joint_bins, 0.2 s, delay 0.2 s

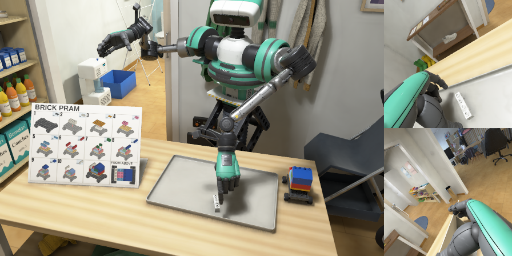R joints 65 62 -33 121 -134 66 -60, 569 -209 436, 65 68 -34, 71 -70 -3, 96, tips 15 -12 123, 21 106 124, 4 106 125, -13 107 122, -28 104 102. L joints -59 138 31 87 71 -49 98, 594 365 69, 0 -1 -100, -74 -67 1, 51, tips 15 -2 124, 15 -92 125, 6 -43 74, -10 -40 66, -21 -39 60. Torso joints 294. Camera 1230 801 732, -65 -58 -48, -67 74 2

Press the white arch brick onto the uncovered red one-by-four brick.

128 128 128 128 128 128 128 255 128 128 128 128 128 128 128 128 128 128 128 128 128 128 128 126 129 128 127 128 129 129 134 128 128 128 128 128 128 128 128 128 128 128 128 128 128 128 128
